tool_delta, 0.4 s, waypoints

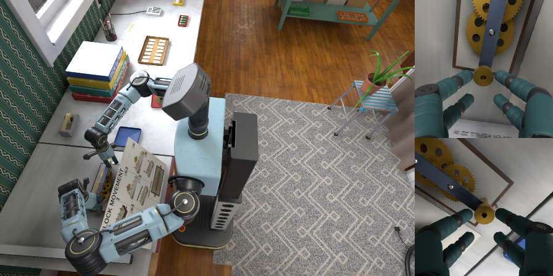R -405 1073 515, 0 100 0, -56 0 83, 28, tips 18 -22 131, 19 22 131, -19 21 131, -19 -22 131. L -434 1073 284, 0 100 1, 100 0 10, 27, tips 19 22 131, 19 -22 131, -19 -22 131, -19 22 131. Base. Camera 1166, 6 85 53, 100 -7 0

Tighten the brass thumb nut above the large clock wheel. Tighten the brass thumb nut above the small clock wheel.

R510517500500500374500i500500500m500500500r500500500 L511515500500500374501t500500500i500500500m500501500r500499500 B501500500
